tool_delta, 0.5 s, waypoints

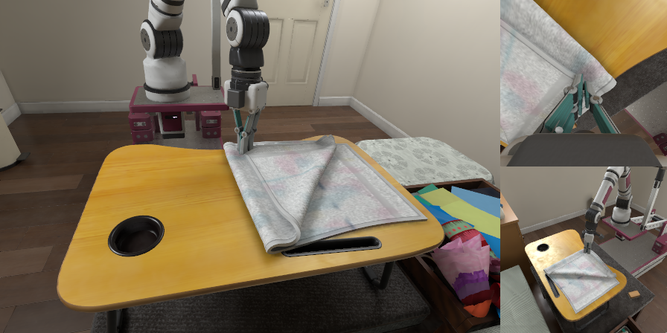R 6 322 556, 2 99 -12, -84 9 54, 2. Camera 600, 4 57 82, 100 -6 0

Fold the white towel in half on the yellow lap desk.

R503492467500499500498
